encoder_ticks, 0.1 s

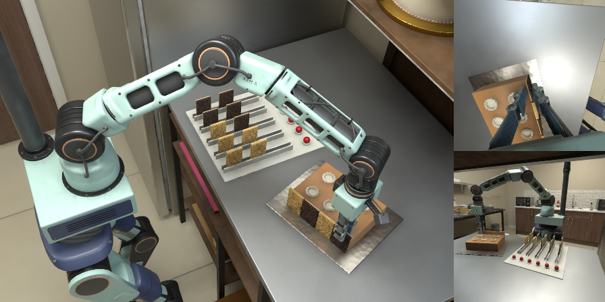R joints 16 55 -37 70 34 66 16, 531 -362 89, 2 1 -100, -95 -32 -2, 17. Torso joints 387. Base. Camera 6 -821 1140, 27 58 -77, 91 -42 1
2233,2668,1626,2847,2435,2794,2227,17,387,0,0,2048

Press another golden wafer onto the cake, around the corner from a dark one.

2233,2665,1625,2848,2434,2795,2226,17,387,0,0,2048
